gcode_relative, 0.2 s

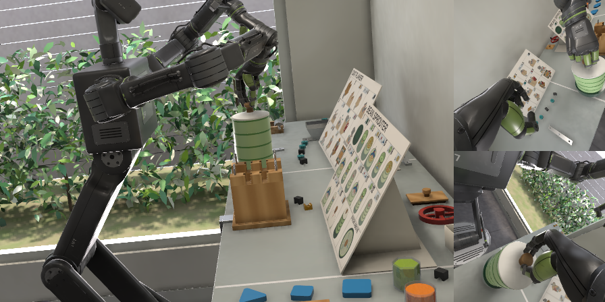R 412 15 254, 0 0 -100, -52 85 0, 22, tips 15 27 124, 24 63 125, 6 65 125, -9 40 60, -20 39 54. L 442 258 376, -1 0 -100, -86 50 1, 14, tips 17 -27 106, 17 -67 107, 7 -43 74, -10 -40 66, -21 -39 59. Base. Camera 488 -1761 583, -9 96 -26, 99 6 -13

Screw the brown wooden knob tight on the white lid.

T1 G91 G1 X0.6 Y0.5 Z-0.4 A-0.2 B0.0 C-21.6 S6.8
T1 M100 (thumb) 0.0 1.0 -0.5
T1 M100 (index) 0.2 -1.1 -0.9
T1 M100 (ring) 0.0 -0.1 -1.0
T1 M100 (little) -0.5 0.1 -1.0
T2 G91 G1 X0.0 Y0.0 Z0.0 A0.0 B0.0 C0.0 S13.8
